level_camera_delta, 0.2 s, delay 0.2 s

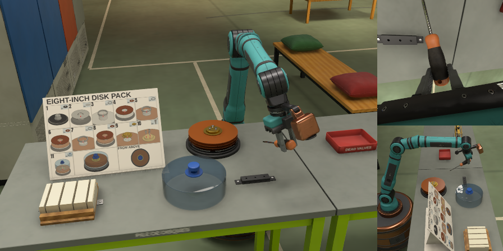R 307 661 1088, 28 95 -10, 88 -22 42, 33. Base. Camera 814, -2 47 88, 100 3 0

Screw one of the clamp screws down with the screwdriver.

R429439588468482474469 B500500500
